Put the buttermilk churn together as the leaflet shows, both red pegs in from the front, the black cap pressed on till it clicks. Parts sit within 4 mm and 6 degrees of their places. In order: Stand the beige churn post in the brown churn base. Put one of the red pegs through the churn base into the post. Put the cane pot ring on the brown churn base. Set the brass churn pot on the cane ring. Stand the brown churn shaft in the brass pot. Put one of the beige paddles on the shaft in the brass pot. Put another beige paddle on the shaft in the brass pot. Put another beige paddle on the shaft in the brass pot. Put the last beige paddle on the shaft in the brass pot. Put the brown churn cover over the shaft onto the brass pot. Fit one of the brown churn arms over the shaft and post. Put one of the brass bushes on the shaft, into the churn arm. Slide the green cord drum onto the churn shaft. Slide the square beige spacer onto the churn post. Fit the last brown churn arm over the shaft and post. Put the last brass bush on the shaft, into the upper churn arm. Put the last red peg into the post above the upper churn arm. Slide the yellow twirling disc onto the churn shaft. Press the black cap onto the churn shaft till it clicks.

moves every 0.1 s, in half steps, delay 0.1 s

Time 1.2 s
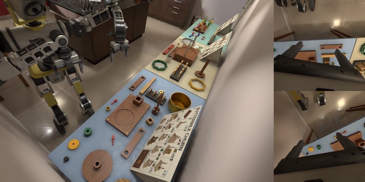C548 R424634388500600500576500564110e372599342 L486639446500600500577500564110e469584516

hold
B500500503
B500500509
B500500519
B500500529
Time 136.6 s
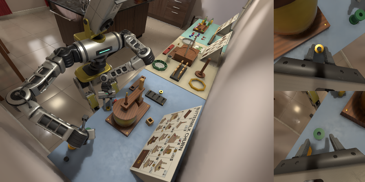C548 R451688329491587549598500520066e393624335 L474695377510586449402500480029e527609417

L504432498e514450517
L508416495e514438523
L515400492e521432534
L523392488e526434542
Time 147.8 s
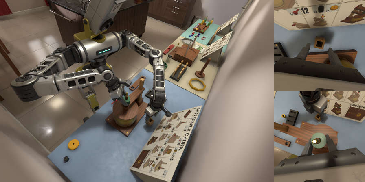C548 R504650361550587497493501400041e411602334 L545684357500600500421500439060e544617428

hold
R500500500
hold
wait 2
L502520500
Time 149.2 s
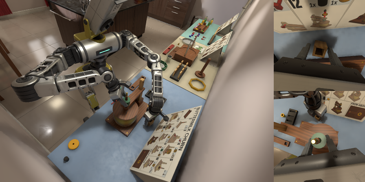C548 R504651361550587497493500400041e411603334 L546696357500600500421500439060e543624427

L500500500500500500460
L500500500500500500490
R498496500 L498496500500500500490
R488480501 L498476500500500500490
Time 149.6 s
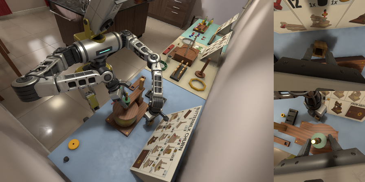C548 R504651362550587497493501400057e411603334 L546696357500600500421500439037e543624427

R478464500 L500452500
R468460497500500502500 L498430504500498500500
R459470490500502504505 L495416509500496500500
R456492480503504508500 L490400519500492500500e520436522
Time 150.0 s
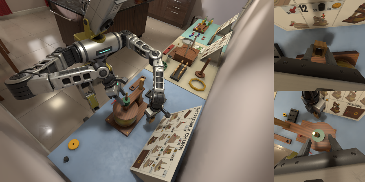C548 R499644361549587497493500400057e407601334 L545685358500600499421500438037e544618428

R451516471505504514500 L485392528502488502500e519430530
R442538460506506520500 L483388532502488502500
R431552451506508523503 L483390534502488500500
R422560443507508527500 L481388534500486500500
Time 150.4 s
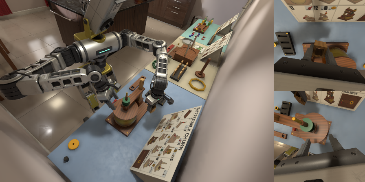C548 R487649354539592498489503401065e397603335 L542661363500600500426500432037e548604434

R418562440507508527504 L479388536500486500500
R415564438507510527500 L476394543502486500500
R413564438505510530503e465514512 L471404553502486502500
R415562438505510530500 L463418568500486502500
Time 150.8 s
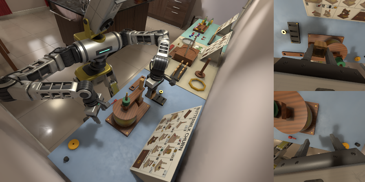C548 R469663341520598502481505402072e387609337 L537638372500600500434500425037e550591442

R417560438505510528503 L458430579500486502500
R415562438503510530500 L459446574502488500500e508460556
R415560438503508530503 L464464564502490500500
R420558442503508528500 L473486549502492502500
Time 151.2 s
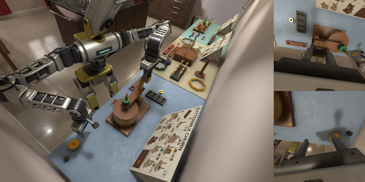C548 R451676327498600504474504404078e382612339 L528624388501600499441500419037e552582454

R426552447502508524500 L483506532
R444538459500506520500 L491522515
R463526474499504514500 L496530504
R485512487 L500522500500498500500
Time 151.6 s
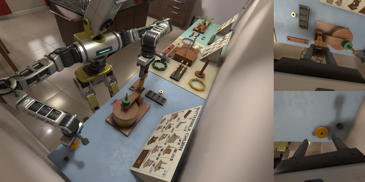C548 R437686317482598507469501405078e381615339 L525626394500600500443500418037e553581459

R496504496500502502505
hold
R500500500500500500497 L500500500
hold
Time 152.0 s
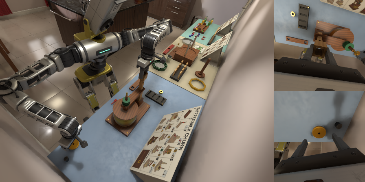C548 R435687316480598507467500405083e381616339 L525628394500600500444500417037e554582459

hold
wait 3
L500510500
L500522500
L500536500
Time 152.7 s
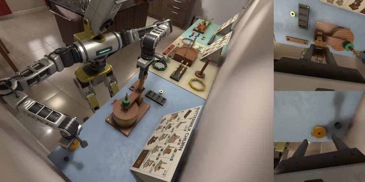C548 R435687316480598507468500405080e381616339 L525629394500600500444500417037e554582459

L500546500
L500552500
L500556500
L500558500
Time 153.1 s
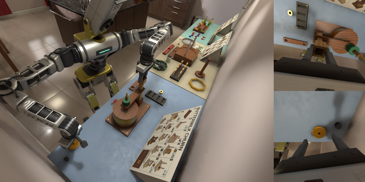C548 R435687316480598507468500405080e381616339 L525638394500600500444500417037e556586459

L500556500
L500544502
L500528500
L500512500
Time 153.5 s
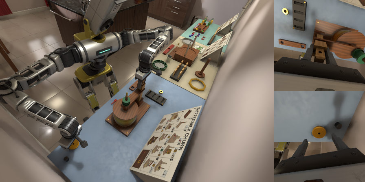C548 R435687316480598507468500405080e381616339 L525650394500600500444500417037e558591458

hold
hold
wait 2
L500502500500500500515
L500502500500500500514
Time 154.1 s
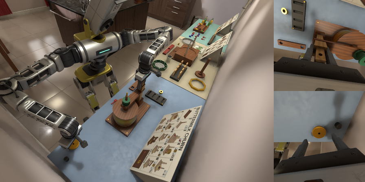C548 R435687316480598507468500405080e381616339 L525651394500600500444500417037e558592458

hold
hold
L500486500
L500464500
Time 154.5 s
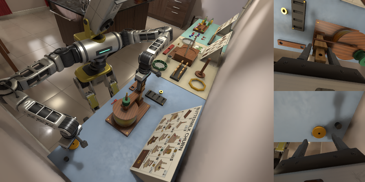C548 R435687316480598507468500405080e381616339 L525651394500600500444500417051e558592458

L498446502500502500500e491470507
L499436508502506498500
R500500500 L500432516504514498500
L497430528508524497500
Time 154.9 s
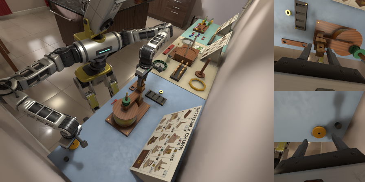C548 R435687316480598507468500405080e381615339 L525641395500600500443500418051e557586459

L494436543510530495505
L494452557512532495500
L493472571514534495500
L490488583514536495500
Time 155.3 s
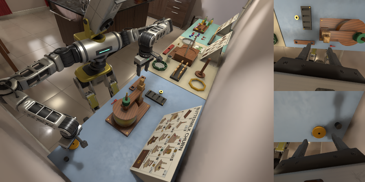C548 R435687316480598507468500405080e381616339 L524628403504600506427507432056e555581463

L489500590516540496505e509498545
L489510594518542498500e503488552
L491530587520544498503e504496542
L491552575522548500500e512514521
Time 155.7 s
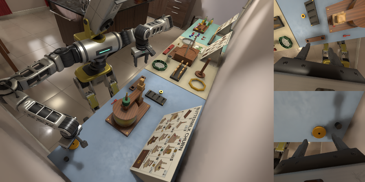C548 R435687316480598507468500405080e381616339 L521627422510598515411516458061e557580473

L496574557524548502500
L497588534522544502500
L498600522522542504500
L500610518524544504500
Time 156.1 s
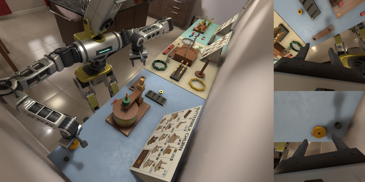C548 R435687316480598507468500405080e381616339 L520642435517595526402520494064e560586473

L500616516525546506500e508560443
L499616514525546508500e504564443
L499612514525544510500e501570446
L499608514525540510500e499570452
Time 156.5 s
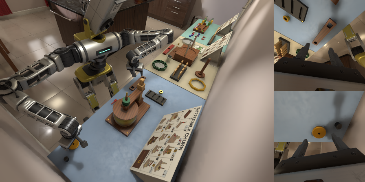C548 R435687316480598507468500405080e381616339 L520667439524590536406513530064e562599461

L499590512521534508500
L501564508515524505500
L500536504506514503500
L500516502502506502500
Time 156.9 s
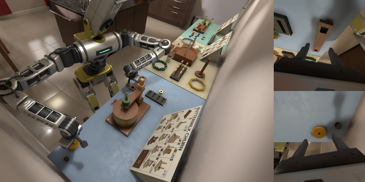C548 R435687316480598507468500405080e381616339 L520686441529585544416501554064e561612452

hold
hold
hold
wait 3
L505514510
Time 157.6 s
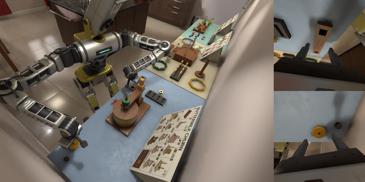C548 R435687316480598507468500405080e381616339 L520688441530585544417500556064e561613451

L512530517500498500500
L514536519
L512532517
L510528515
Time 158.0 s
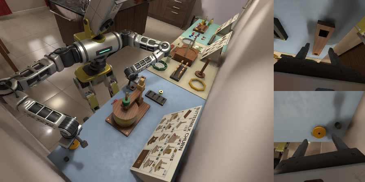C548 R435687316480598507468500405080e381616339 L522693444529585544417500556064e562616454

L509524513
L505516508
L502506502500500500460
L500500500500500500460
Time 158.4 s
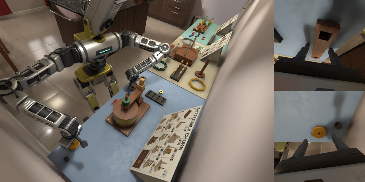C548 R435687316480598507468500405080e381616339 L524698447529585544417500556064e563619456

L500498500500500500460
L500498500500500500490
L500494500500500500490
L500474500500500500490
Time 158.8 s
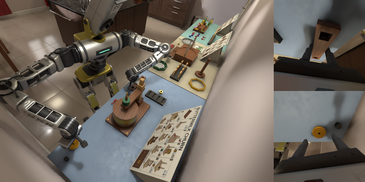C548 R435687316480598507468500405080e381616339 L524698447529585544417500555041e563619456

L500448498498498500500
L499426492490486497500
L496416484481472492500e507440531
L496420476475456490500e503442534
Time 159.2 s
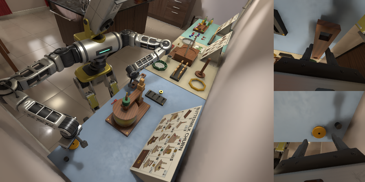C548 R435687316480598507468500405080e381616339 L524688446528586542415502552041e564613459

L495426470469444489500e504446542
L495430468465436489500
L495430468465434491500
L495430466467434495500
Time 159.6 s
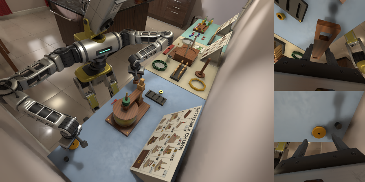C548 R435687316480598507468500405080e381616339 L523671440520593531402517513041e564601468

L494430464470434497500
L495430466472434501500
L497430466472432503500
L497428466474432505500e489466535
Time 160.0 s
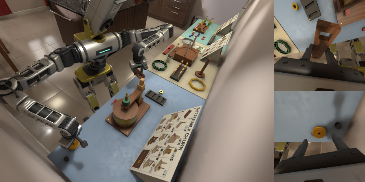C548 R435687316480598507468500405080e381616339 L522656433511598516410516460041e564594477

L495428466477432508500e487466531
L493428467479430510500
L494430464479430514500
L494434460481432516500
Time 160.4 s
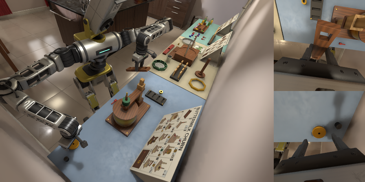C548 R435687316480598507468500405080e381616339 L520640426500600501442501419041e561587484

L494440456484432518500
L493452446486432521500
L494464436486432525500
L493474428489432527500e490482483
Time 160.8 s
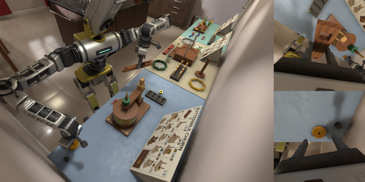C548 R435687316480598507468500405080e381616339 L519627416490598486491485402041e559583486

L492482422491432529500
L490486419491434531500
L492488418493436533500
L492488420495438535500
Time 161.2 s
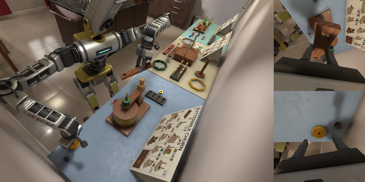C548 R435687316480598507468500405080e381616339 L517623399480594471543482412041e558580481

L492490424496442537500
L494500438497454530500
L496512456498468522500
L498526478499482512500
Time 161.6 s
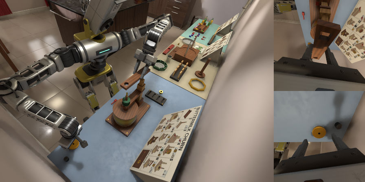C548 R435687316480598507468500405080e381616339 L516621383472587459578496438041e557580474

L499534494
L500524500
hold
hold
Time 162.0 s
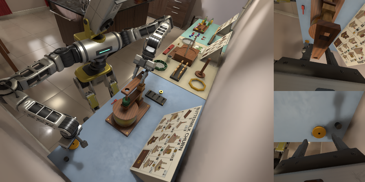C548 R435687316480598507468500405080e381616339 L516627380471585456583500445041e557581472

hold
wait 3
L500508500
L502518498
L502524498
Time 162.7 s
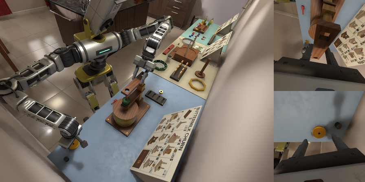C548 R435687316480598507468500405080e381616339 L516628380471585456583500444041e557582472

L500526500
L500530502
L500534502
L500540500
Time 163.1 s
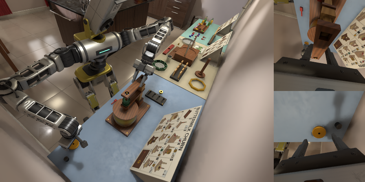C548 R435687316480598507468500405080e381616339 L516634380471585456583500444041e558584472

L500542500
L498534500
L500522500
L500512500
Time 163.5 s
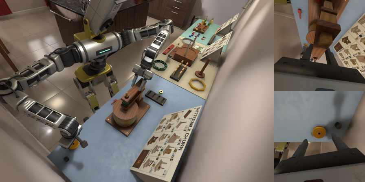C548 R435687316480598507468500405080e381616339 L516642380471585456583500444041e560586471

L500504500
hold
hold
hold
L500500500500500500514
